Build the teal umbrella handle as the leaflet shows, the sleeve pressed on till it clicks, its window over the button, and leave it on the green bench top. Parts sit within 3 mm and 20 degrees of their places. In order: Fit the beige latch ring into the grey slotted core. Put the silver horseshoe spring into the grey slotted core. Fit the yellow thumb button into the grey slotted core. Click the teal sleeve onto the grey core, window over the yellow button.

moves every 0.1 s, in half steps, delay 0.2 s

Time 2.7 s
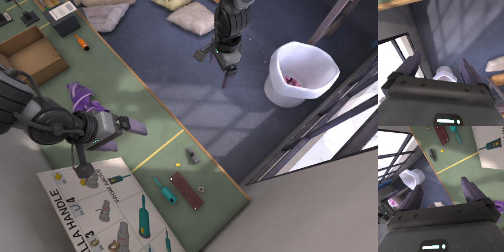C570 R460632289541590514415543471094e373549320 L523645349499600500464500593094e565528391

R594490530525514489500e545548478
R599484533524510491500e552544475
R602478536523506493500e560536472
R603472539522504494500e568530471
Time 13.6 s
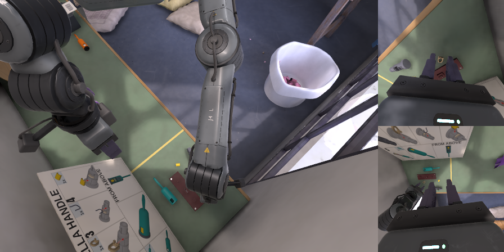C570 R453616277503599484428513568028e385533321 L514688259500600500491500400029e516595329

L500510500
L498530499500498500500
L494542499
L492540499
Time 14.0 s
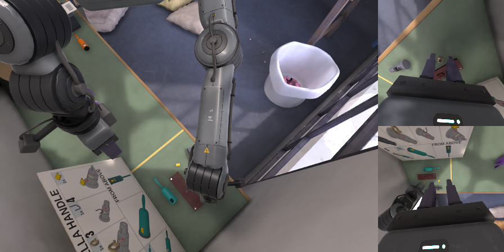C570 R453616277503599485428513568028e386533321 L514690259500600500491500400029e512598329

L499528497500502500482
hold
L501504498
hold
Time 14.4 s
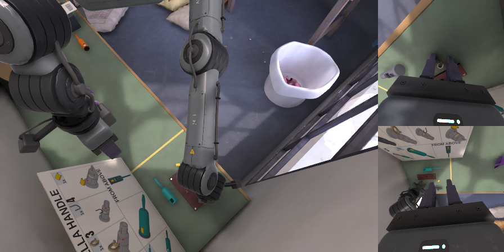C570 R453616277503599485428513568028e386533321 L513697259500600500491500400028e508602330

hold
hold
hold
hold
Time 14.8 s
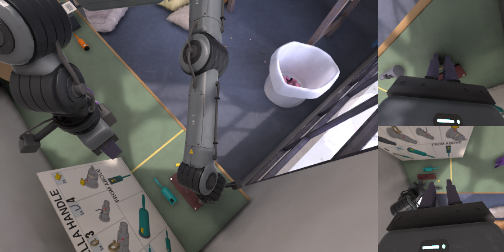C570 R453616277503599485428513568028e386533321 L513697259500600500491500400015e507602330

R500508500 L501496503500498500495e512492499
R502526496 L498474504e546462494
R502542495 L489458506498494505500e584446493
R504548491 L472456509494488515500e612460510
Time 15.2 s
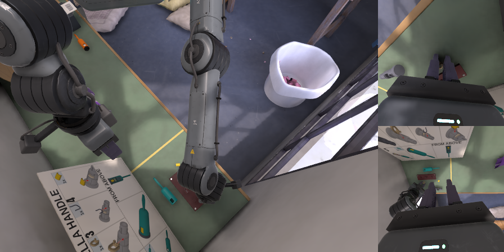C570 R453618277503599485428513568028e386534321 L513696259500600500492500400015e508601330

R501552492 L457462514489484521500e617484521
R501558492 L439466519485478528500e617506538
R502568490 L422466524481468538500e618526554
R503576488 L411466529476464544500
